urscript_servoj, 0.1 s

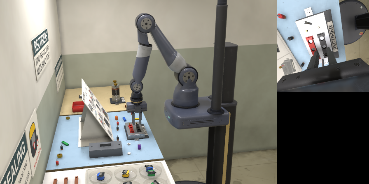R joints 2 42 123 0 14 87, 340 -10 68, 1 0 -100, -100 -2 -1, 26. Torso joints 581. Base. Camera 562 1568 771, -14 -94 -31, -99 15 -2
servoj([0.0370, 0.7407, 2.1500, -0.0052, 0.2420, 1.5168])
rq_move(194)
set_torso([0.581])
set_base([0.000, 0.000, 0.0000])

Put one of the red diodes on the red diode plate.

servoj([-0.0432, 0.6803, 2.0714, -0.0547, 0.3798, 1.5228])
rq_move(200)
set_base([0.000, 0.000, 0.0001])
